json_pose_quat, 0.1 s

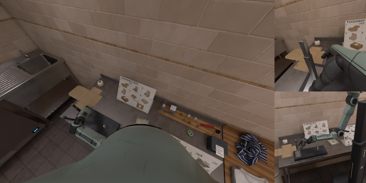R 419 566 146, 23 62 -75, 94 -35 1, 79, tips 19 -12 148, 20 121 150, 8 52 93, -13 49 80. Base. Head 6 53. Camera 104 8 963, 60 6 -80, 10 -100 0
{"arm": {"position": [0.419, 0.566, 0.146], "rotation": [0.202, -0.766, -0.535, -0.294], "gripper": 0.079, "thumb": [0.019, -0.012, 0.148], "index": [0.020, 0.121, 0.150], "middle": [0.008, 0.052, 0.093], "ring": [-0.013, 0.049, 0.080]}, "base": [0.000, 0.000, 0.000], "head": [0.100, 0.925]}

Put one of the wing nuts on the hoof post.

{"arm": {"gripper": 0.080, "thumb": [0.019, -0.013, 0.147], "index": [0.020, 0.125, 0.149], "middle": [0.008, 0.052, 0.089], "ring": [-0.013, 0.048, 0.079]}}
